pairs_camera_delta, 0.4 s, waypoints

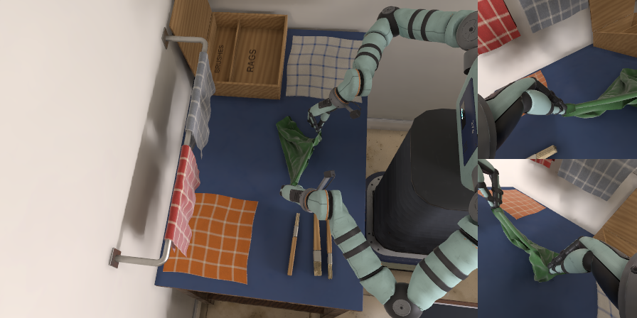R 247 -96 1389, 5 67 74, -99 -8 13, 0, tips 11 36 105, 18 39 105, 2 42 106. L 159 89 1320, 14 -5 99, 99 8 -14, 0, tips 11 -37 105, 18 -39 104, 8 -45 108. Base. Camera 1364, -9 -38 -92

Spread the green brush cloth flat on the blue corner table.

R: position x=+1 y=-4 z=+1 rotation rx=+0.1 ry=+0.0 rz=-0.1 thumb thumb_x=+4 thumb_y=+24 thumb_z=-10 index index_x=-2 index_y=-12 index_z=-5 middle middle_x=+3 middle_y=-8 middle_z=-4 | L: position x=+0 y=+1 z=+0 rotation rx=-0.1 ry=+0.0 rz=+0.0 grip=+1 thumb thumb_x=+5 thumb_y=-25 thumb_z=-11 index index_x=-2 index_y=+13 index_z=-7 middle middle_x=-3 middle_y=+13 middle_z=-6 | base forward=+0 left=+0 turn_left=+0.0
